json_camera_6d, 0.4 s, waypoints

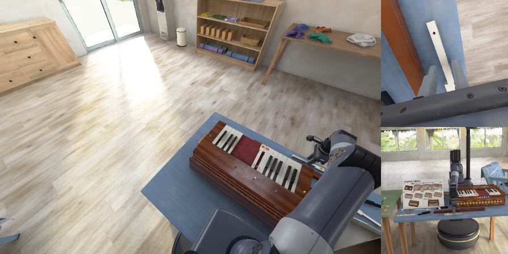R 689 195 799, 0 63 78, 56 -65 52, 28. Base. Camera 775, 0 -63 -78
{"arm": {"position": [0.689, 0.195, 0.799], "rotation": [-0.829, -0.435, 0.352, 0.560, -0.646, 0.519], "gripper": 0.028}, "base": [0.000, 0.000, 0.000]}

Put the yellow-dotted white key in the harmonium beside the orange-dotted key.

{"arm": {"position": [0.689, 0.202, 0.808], "rotation": [-0.824, -0.440, 0.358, 0.567, -0.647, 0.510], "gripper": 0.028}, "base": [0.000, 0.001, 0.001]}
